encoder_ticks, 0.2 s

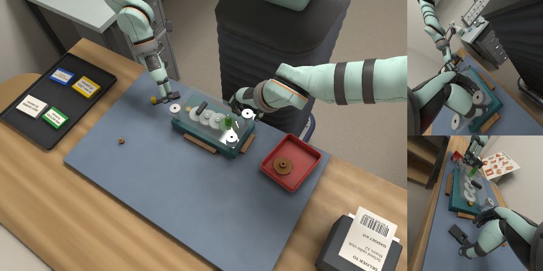R joints 62 69 -91 123 48 -35 49, 376 -161 880, 0 0 -100, 62 79 0, 55, tips 12 6 105, 18 73 106, 3 73 105. L joints 75 60 -93 118 100 -37 -16, 354 91 918, 0 2 -100, 2 100 2, 31, tips 13 -17 105, 18 -61 105, 3 -61 105. Torso joints 311. Base. Camera 734 285 1558, -37 -34 -86, -55 83 -10
2752,2835,1012,3444,2590,1651,2604,55,12,6,105,18,73,106,3,73,105,2904,2725,985,3385,3189,1626,1864,31,13,-17,105,18,-61,105,3,-61,105,311,0,0,2048

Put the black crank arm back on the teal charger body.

2751,2832,1012,3441,2588,1651,2604,55,13,6,105,18,74,105,3,73,105,2824,2749,1042,3473,2811,1591,2381,31,14,-16,105,18,-60,105,3,-61,105,313,0,0,2048
